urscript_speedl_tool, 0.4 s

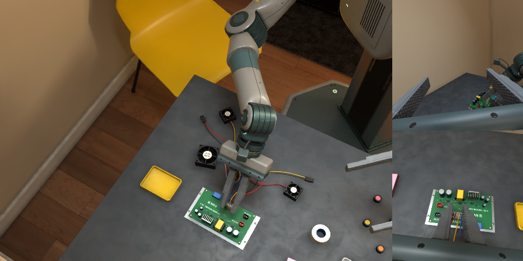R 39 1185 456, -27 80 -54, -86 5 52, 20. L 313 943 377, -98 7 -21, -21 -4 98, 128. Camera 1248, -4 86 50, 100 4 0

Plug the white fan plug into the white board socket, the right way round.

speedl(in_tool([-0.002, -0.007, 0.007, -0.07, -0.08, -0.05]), a=5) # right
rq_move(233) # right
speedl(in_tool([0.000, 0.000, 0.000, 0.00, 0.00, 0.00]), a=5) # left
rq_move(0) # left
